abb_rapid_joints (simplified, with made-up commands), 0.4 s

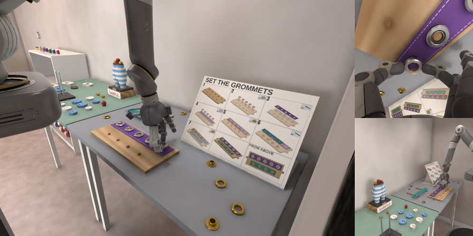R joints 18 42 17 134 -110 22 50, 467 -41 42, 16 -13 -98, 73 68 3, 34, tips 0 -31 157, 30 106 171, 0 26 160, -30 106 170. Torso joints 863. Camera 108 -553 435, 59 70 -41, 77 -64 1
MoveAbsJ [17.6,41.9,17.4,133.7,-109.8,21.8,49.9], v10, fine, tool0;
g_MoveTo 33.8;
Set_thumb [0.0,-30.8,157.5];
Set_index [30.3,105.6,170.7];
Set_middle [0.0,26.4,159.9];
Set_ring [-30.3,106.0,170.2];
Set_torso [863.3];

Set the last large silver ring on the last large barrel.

MoveAbsJ [18.3,44.4,18.1,133.1,-114.7,23.3,53.4], v40, fine, tool0;
g_MoveTo 29.8;
Set_thumb [0.0,-28.0,156.4];
Set_index [30.3,111.4,167.1];
Set_middle [0.0,24.3,159.6];
Set_ring [-30.3,111.1,167.9];
